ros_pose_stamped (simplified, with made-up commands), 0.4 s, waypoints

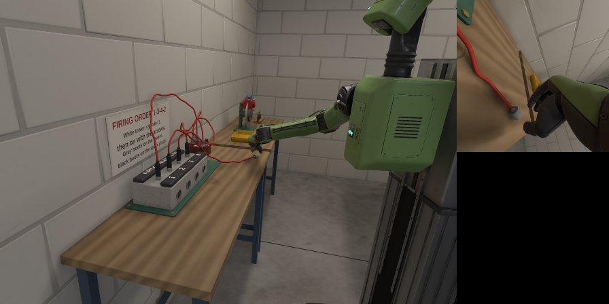R 352 -665 60, -31 -55 -77, 61 -74 28, 28, tips 15 25 124, 24 68 125, 6 68 125, -10 40 66. Base. Camera 436 761 516, 5 -95 -32, -100 -6 3
pose: {position: {x: 0.3524, y: -0.6649, z: 0.0604}, orientation: {x: 0.900, y: 0.276, z: -0.244, w: 0.232}}
gripper: {position: 0.0282}
thumb: {thumb_x: 0.0148, thumb_y: 0.0252, thumb_z: 0.1243}
index: {index_x: 0.0236, index_y: 0.0683, index_z: 0.1251}
middle: {middle_x: 0.0063, middle_y: 0.0684, middle_z: 0.1251}
ring: {ring_x: -0.0100, ring_y: 0.0399, ring_z: 0.0657}
base: {forward: 0.0000, left: 0.0000, turn_left: 0.000}

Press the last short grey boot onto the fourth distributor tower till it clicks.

pose: {position: {x: 0.3542, y: -0.6675, z: 0.0574}, orientation: {x: 0.901, y: 0.277, z: -0.244, w: 0.228}}
gripper: {position: 0.0288}
thumb: {thumb_x: 0.0148, thumb_y: 0.0238, thumb_z: 0.1243}
index: {index_x: 0.0236, index_y: 0.0698, index_z: 0.1251}
middle: {middle_x: 0.0063, middle_y: 0.0699, middle_z: 0.1251}
ring: {ring_x: -0.0100, ring_y: 0.0403, ring_z: 0.0649}
